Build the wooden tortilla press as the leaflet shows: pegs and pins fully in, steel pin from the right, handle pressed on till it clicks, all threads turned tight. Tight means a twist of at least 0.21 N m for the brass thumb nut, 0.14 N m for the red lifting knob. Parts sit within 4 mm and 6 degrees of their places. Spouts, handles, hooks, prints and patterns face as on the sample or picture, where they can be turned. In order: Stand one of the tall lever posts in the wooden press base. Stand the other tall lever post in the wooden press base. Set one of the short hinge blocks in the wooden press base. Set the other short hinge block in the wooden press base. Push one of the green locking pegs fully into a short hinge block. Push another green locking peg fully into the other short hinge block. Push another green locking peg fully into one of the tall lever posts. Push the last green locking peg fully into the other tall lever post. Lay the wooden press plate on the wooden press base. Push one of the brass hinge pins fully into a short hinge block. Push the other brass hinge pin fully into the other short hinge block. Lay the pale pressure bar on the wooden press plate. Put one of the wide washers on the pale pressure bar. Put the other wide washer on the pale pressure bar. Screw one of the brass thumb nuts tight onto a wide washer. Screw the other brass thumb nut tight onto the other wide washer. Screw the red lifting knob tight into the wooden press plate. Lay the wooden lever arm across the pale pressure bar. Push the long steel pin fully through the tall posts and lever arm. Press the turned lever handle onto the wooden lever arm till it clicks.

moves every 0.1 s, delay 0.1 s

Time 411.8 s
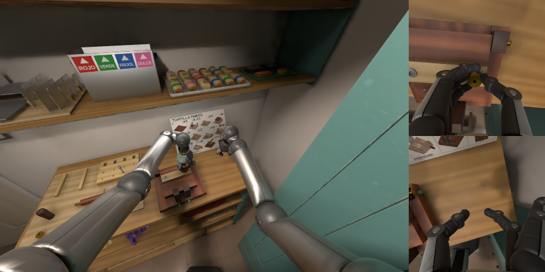C542 R532659390504595530599492514027t500477645i523601630m500522647r477601631e553622286 L472674376500600503592499539017t500515644i523497642m500480647r477485647e442603303 E500541

Lt500490496m500511497r500506498
L498498498t500496499i500501500m500504499r500502499
L496498497t500501500i500501500m500499500r500499500
Li500500499
L497499498500497500500t500500499i500499500m500499500r500499500
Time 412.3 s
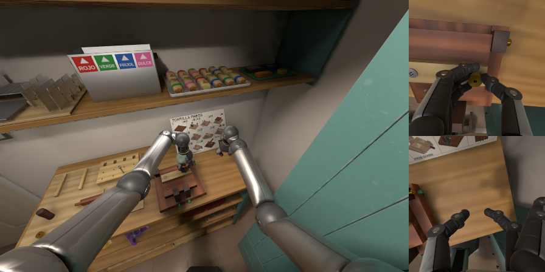C542 R532659390504595530599492514027t500477645i523601630m500522647r477601631e553622286 L471674375501600503592498539020t500517645i523496643m500480647r477485647e442603303 E500541

L498499497500488500500t500499499i500498500m500498500r500499500
L498499497500475500500t500501499i500496500m500496500r500497500
L498499496501461499500t500505500i500489502m500493500r500493500e507514490
L498499495501450499500t500508500i500484503m500493500r500492500e510520484
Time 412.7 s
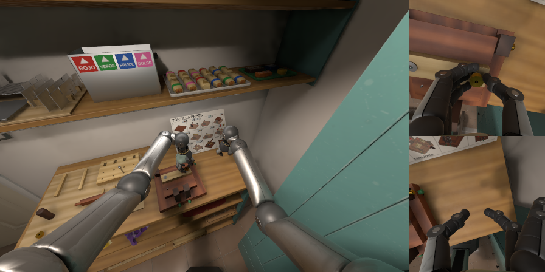C542 R532659389504595530599492514027t500477645i523601630m500522647r477601631e554622286 L470674375500600503584498555024t500520645i523495643m500478647r477483647e442604302 E500541

L498500493500444499500t500507500i500485503m500496500e512520483
L500498494500444499500t500504500i500489502m500500499e512517484
L500499494500445499500e510517483
L501499494500444499500m500503500
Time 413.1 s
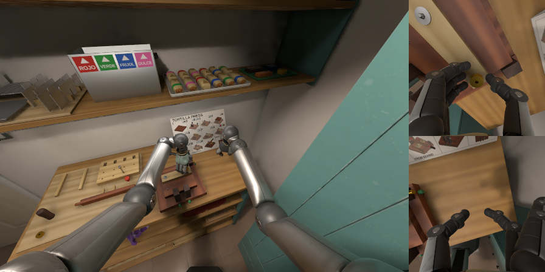C542 R532659389504595530599492514027t500477645i523601630m500522647r477601631e554622286 L470674374500600503520497598037t500526645i523479646m500472647r477476647e448614295 E500541

L501499494500444499500
L502498495500445499500m500502500
L503499496500445500500
L503499497500444500500
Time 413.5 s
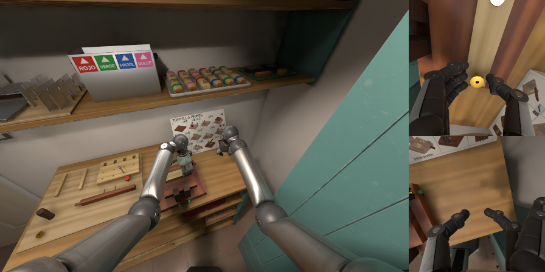C542 R532659390504595530599492514027t500477645i523601630m500522647r477601631e554622287 L470674372500600502440499580034t500527645i523476646m500475647r477475647e452620287 E500541

L503499497500445499500
L504499498501445499500
L504499499500444499500
L503499500500444499500
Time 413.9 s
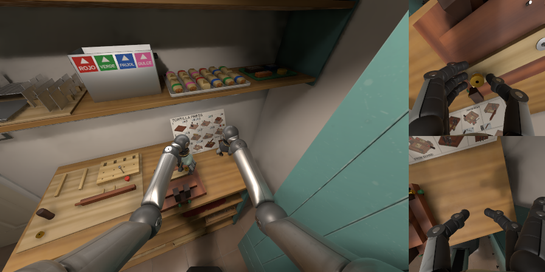C542 R532659390504595530599492514027t500477645i523601630m500522647r477601631e554622287 L472674371500600502400500510034t500527645i523476646m500475647r477475647e453623283 E500541

L503499500500444499500
L503500501500444499500
L503499502500444499500
L502498502500443500500
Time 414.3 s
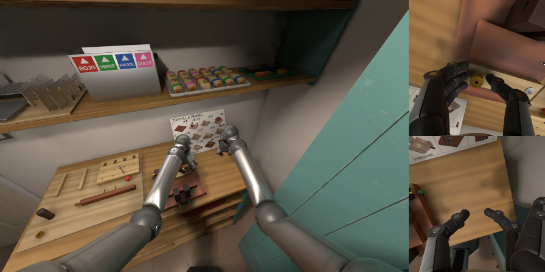C542 R532659390504595530599492514027t500477645i523601630m500522647r477601631e554622287 L473675372501600502426502433034t500527645i523476646m500475647r477475647e453624282 E500541

L501498503500444500500
L500499503501445499500
L500499502501445499500
L499499502500444499500
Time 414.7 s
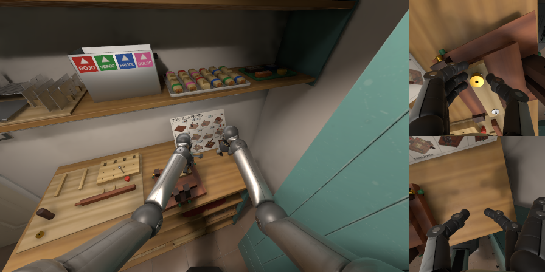C542 R532659390504595530599492514027t500477645i523601630m500522647r477601631e554622287 L473674374501600502501502400034t500527645i523476646m500475647r477475647e453622284 E500541

L498499502500444499500
L497499502500444499500
L496498501500444499500
L496498501500444499500
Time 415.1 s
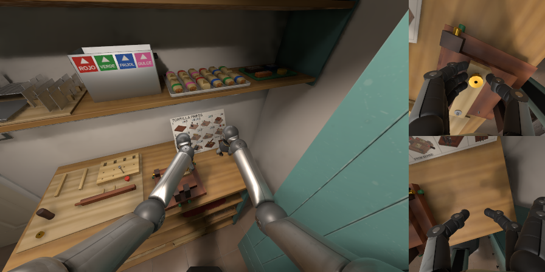C542 R532659390504595530599492514027t500477645i523601630m500522647r477601631e554622287 L473675375501600503575501434034t500527645i523476646m500475647r477475647e455619287 E500541

L496499499500444499500
L496499498500445499500
L495499498499444499500
L496498497499444499500e512485511
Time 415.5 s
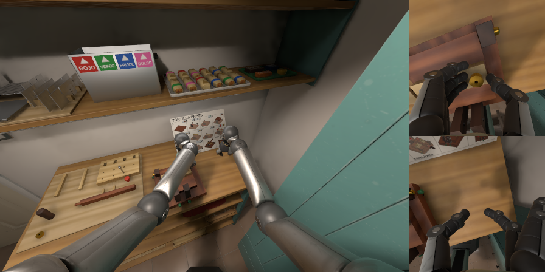C542 R532659390504595530599492514027t500477645i523601630m500522647r477601631e554622286 L471675376501600503599498511034t500527645i523476646m500475647r477475647e459615291 E500541

L497498496499444500500e505493505
L497499495500444500500e499500500
L497499495500445499500e497503498
L497499494500448499500e497503499
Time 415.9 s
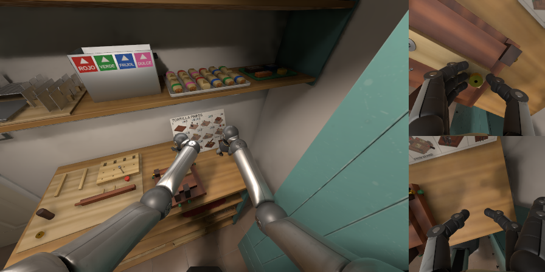C542 R532659390504595530599492514027t500477645i523601630m500522647r477601631e553622286 L470674375500600503558497581034t500527645i523476646m500475647r477475647e460612293 E500541

L498499496500467500500e499500500
L499498498500487500500
L500498498
hold
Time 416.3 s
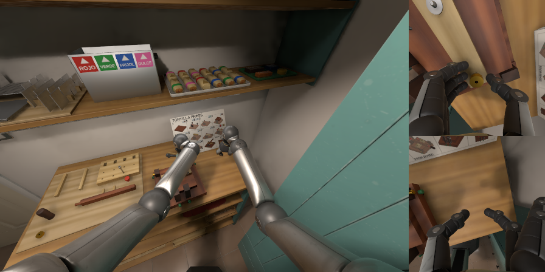C542 R532659390504595530599492514027t500477645i523601630m500522647r477601631e554622287 L469675374500600503511497599034t500527645i523476646m500475647r477475647e459614292 E500541

hold
hold
L499498498
hold
L499498498
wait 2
L500499500t500498500i500501500m500502500r500503499
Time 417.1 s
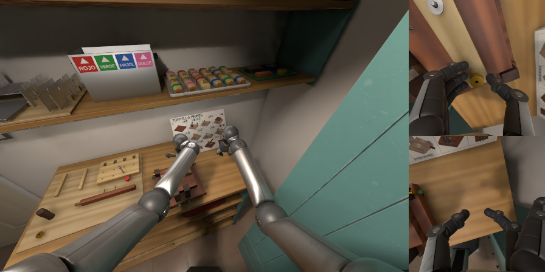C542 R532659390504595530599492514027t500477645i523601630m500522647r477601631e554622286 L469674374500600503511497599034t500527645i523476646m500475647r477475647e459614292 E500541

L500499501t500494500i500505500m500505500r500506499
Lt500491500i500508500m500508500r500509500
L499499499500502500500t500495500i500509500r500505500
L500499499500512500500t500495500i500504500m500499500r500505500
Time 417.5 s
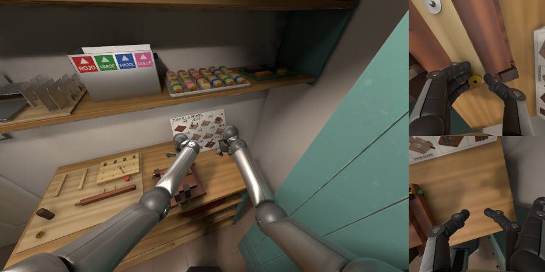C542 R532659390504595530599492514027t500477645i523601630m500522647r477601631e553622286 L469675374500600503512497599024t500521645i523481646m500479647r477481647e460613293 E500541

L500498500500524500500m500501499r500501500
L501498501500539501500t500491497i500502499m500506498r500504499
L502499501500550501500t500480491i500509496m500514496r500511496
L503499501500555501500t500474486i500514495m500518494r500515494
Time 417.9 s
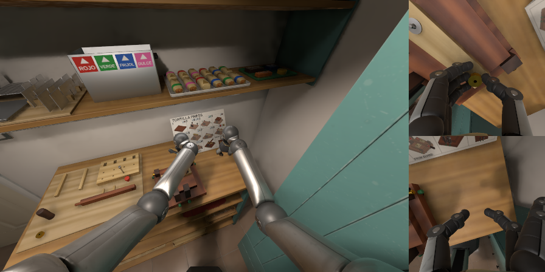C542 R532659390504595530599492514027t500477645i523601630m500522647r477601631e554622287 L470674375500600502554498584019t500517644i523485646m500480647r477484646e458615292 E500541

L503499500500555501500t500473484i500513495m500519493r500516493
L504498498500555501500t500471483i500509496m500521492r500518492
L504498497501556501500
L503498497501555500500t500473484i500501499
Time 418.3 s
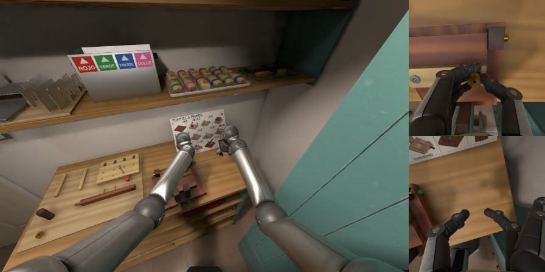C542 R532659389504595530599492514027t500477645i523601630m500522647r477601631e553622286 L472675375499600502598501518016t500514643i523499640m500480647r477485646e455618288 E500541

L503498497500556500500t500475485i500499501r500518493
L502498496500557501500
L502498495500556501500t500476486m500520492r500517493
L501498495500556500500t500476487m500520493
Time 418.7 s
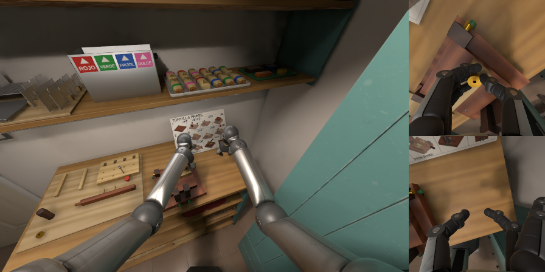C542 R532659389504595530599492514027t500477645i523601630m500522647r477601631e553622286 L473675374499600503579503438016t500514643i523499641m500480647r477484646e453622285 E500541

L500498495499556500500t500477487
L500499495499556501500t500477488
L499499494500556501500i500499500r500516493
L498498495500555501500
